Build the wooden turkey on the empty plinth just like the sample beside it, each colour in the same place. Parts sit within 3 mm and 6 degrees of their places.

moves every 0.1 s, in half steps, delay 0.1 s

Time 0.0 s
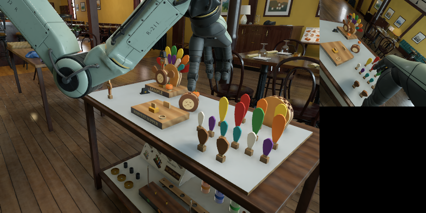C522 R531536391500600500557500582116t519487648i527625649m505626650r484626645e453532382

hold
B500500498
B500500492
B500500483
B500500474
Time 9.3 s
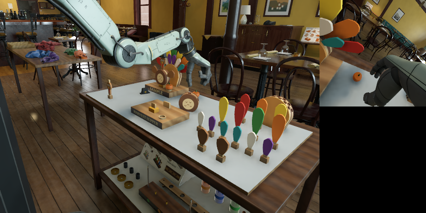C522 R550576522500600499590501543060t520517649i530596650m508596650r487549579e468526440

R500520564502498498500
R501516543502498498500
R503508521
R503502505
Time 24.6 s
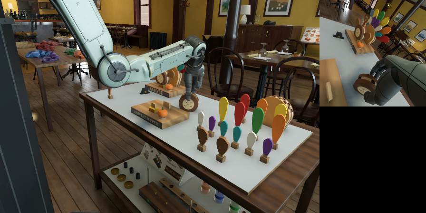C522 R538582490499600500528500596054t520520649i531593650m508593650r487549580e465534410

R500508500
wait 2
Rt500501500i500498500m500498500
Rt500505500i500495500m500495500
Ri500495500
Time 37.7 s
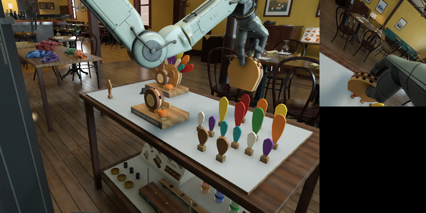C522 R583535460502600500582498558027t520532648i531577650m508578649r487551567e492519410

R399516529499496504500
R401520529499496504500
R399524529500496502500
R397526528500496502500
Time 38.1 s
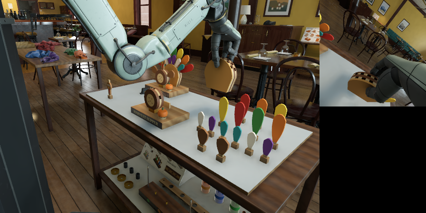C522 R560539466501600500580499560027t520532648i531577650m508578649r487551567e477528410

R399526529500496502500
R402526527500496502500
R404528526500496502500
R404528528500496502500
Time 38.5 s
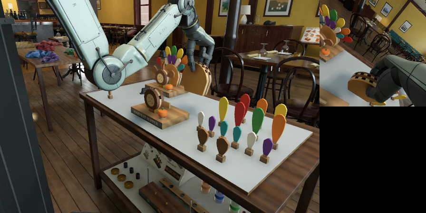C522 R538545473501600500579499562027t520532648i531577650m508578649r487551567e461535408

R404526528500496502500
R408528525500496500500
R424530520
R441532516500498502500
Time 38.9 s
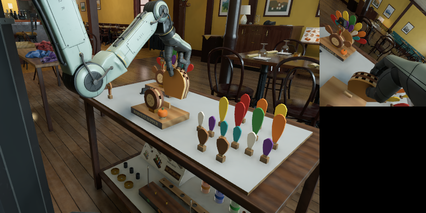C522 R517552478501600500577499564027t520532648i531577650m508578649r487551567e448540403

R467526509i497483494m500487495
R489518504
R498508502
hold
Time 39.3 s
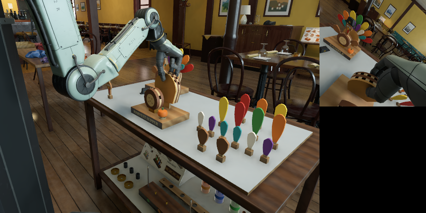C522 R511557480501600499577500564027t520532648i531577650m508578650r487551567e442541399

hold
hold
R502500500502500500500
R502504500504502501500
R502506500
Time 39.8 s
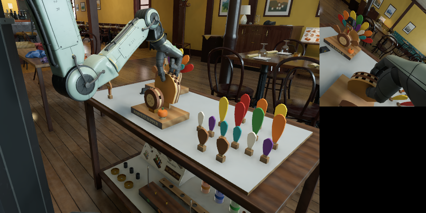C522 R511557480500600500577500564027t520532648i531577650m508578650r487551567e442541399

R500508500502502500500
R500508500
R500508500
R500508500
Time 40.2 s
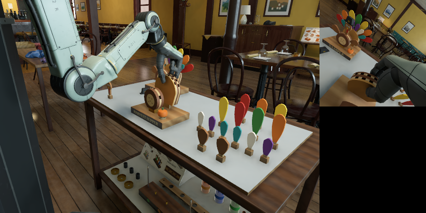C522 R511559481500600502578499563027t520532648i531577650m508578650r487551567e441541398

R500510500
R500508500
R500508500
R500508500
